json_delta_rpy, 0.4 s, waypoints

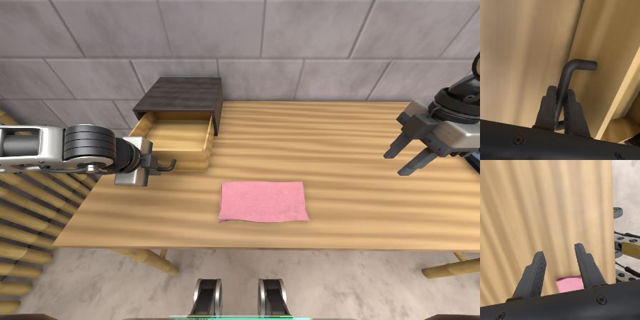R 356 -355 966, -1 0 -100, -100 -1 1, 40. L 411 245 868, 47 0 -88, 88 0 47, 12. Base. Head 0 48. Camera 119 0 1235, 67 0 -74, 0 -100 0

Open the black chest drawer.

{"right": {"position": {"x": -0.3, "y": 0.0, "z": 0.2}}, "left": {"position": {"x": -0.9, "y": -0.1, "z": 1.0}, "rotation": {"roll": 0.5, "pitch": 0.0, "yaw": -0.5}, "grip": 0.27}, "base": {"forward": 0.2, "left": 0.0, "turn_left": 0.0}}
